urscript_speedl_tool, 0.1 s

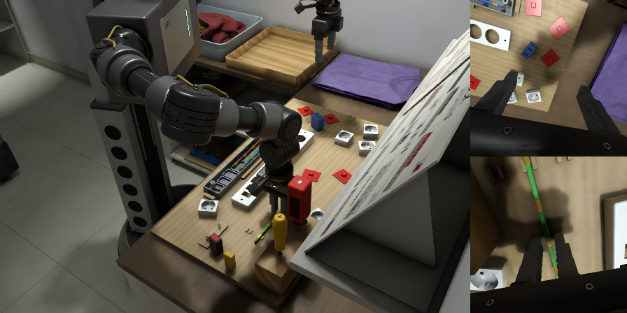R 60 858 803, 0 100 0, -81 0 59, 18. L 235 629 1242, 0 100 0, 54 0 84, 80. Base. Camera 1659, -4 64 77, 100 7 0

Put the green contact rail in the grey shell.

speedl(in_tool([0.000, 0.000, 0.000, 0.00, 0.00, 0.00]), a=5) # right
rq_move(255) # right
speedl(in_tool([0.111, 0.009, 0.195, -0.01, -0.02, 1.03]), a=5) # left
rq_move(162) # left
set_base([0.000, 0.000, 0.00])
